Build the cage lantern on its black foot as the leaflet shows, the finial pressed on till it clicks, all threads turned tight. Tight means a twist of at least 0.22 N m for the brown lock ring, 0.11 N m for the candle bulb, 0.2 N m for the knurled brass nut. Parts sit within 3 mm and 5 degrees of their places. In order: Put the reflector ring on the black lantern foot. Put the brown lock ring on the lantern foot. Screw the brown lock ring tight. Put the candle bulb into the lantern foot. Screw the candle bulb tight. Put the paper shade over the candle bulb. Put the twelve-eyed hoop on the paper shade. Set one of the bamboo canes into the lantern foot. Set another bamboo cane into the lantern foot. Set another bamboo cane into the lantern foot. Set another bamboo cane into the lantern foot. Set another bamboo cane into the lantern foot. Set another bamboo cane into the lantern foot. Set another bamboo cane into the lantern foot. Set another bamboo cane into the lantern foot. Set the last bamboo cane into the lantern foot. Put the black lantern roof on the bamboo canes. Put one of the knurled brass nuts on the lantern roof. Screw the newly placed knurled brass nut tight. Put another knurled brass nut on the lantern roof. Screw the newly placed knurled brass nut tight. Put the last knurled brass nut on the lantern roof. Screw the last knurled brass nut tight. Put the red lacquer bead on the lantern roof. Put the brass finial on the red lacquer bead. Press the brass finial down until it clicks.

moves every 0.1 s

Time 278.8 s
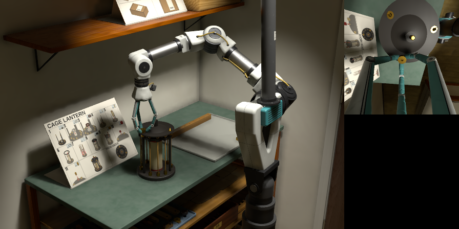C522 R468716733500600500531500405018t500486699i515508699m487507699e546627775

R502498499501578500500
R502499498500578500500
R502499498500578500500
R502499498500575500500i479489492m520492492
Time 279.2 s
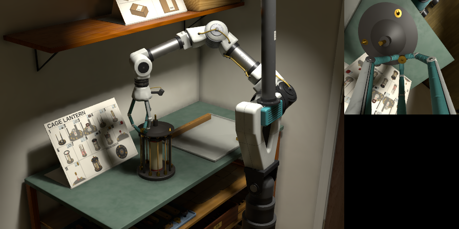C522 R469716733500600500456500410018t500486699i515508700m487507699e548620769

R501498498500554500500
R501498498500530500500
hold
hold
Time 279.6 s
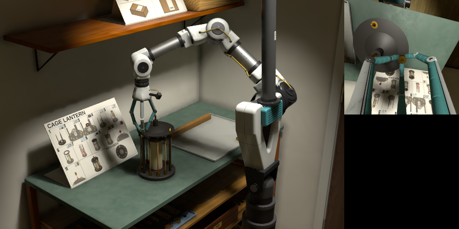C522 R469716733500600500414500450018t500486699i515508700m488508699e549617765

Rt500512496i481491493m516493494
Rt500510497i483492494m515495495
R501499497500496500500t500505498i491496497m508497497
R500499497500490500500t500501500i500499500m501500500
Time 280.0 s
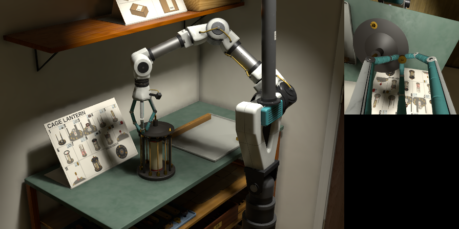C522 R469716733500600500414500449018t500486699i515508700m487508699e549617765

R501499497500475500500t500499500i501500500m499500500
R501499498500455500500t500499500i502501500m500501500
R501499498500439500500t500498500i502501500m500502500
R500499499501430500500t500498500i502501500m500502500
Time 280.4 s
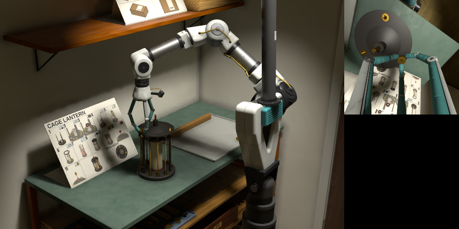C522 R469716733500600500442500419024t500483699i517510700m484509700e548620769

R500499499501427500500t500495500i502501500m497502500e494519517
R500499499501426500500m496502499
R500499499500426500500m498501500
R500500499500425500500m499500500
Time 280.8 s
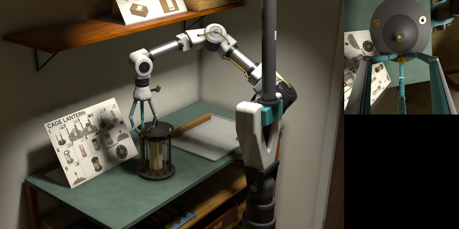C522 R469716733500600500520500402031t500478699i519511700m481511699e547626775

R500500499500425500500
R500499498500425500500e495518511
R500498498501426500500
R501499498501426500500
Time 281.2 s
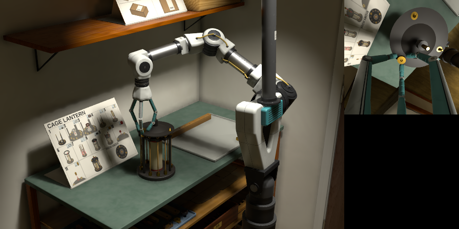C522 R469716733500600500587500451031t500478699i519510700m481511700e545632779

R500499499500426500500
R501500499500425500500
R500499499500425500500
R501499499500425500500e496515506
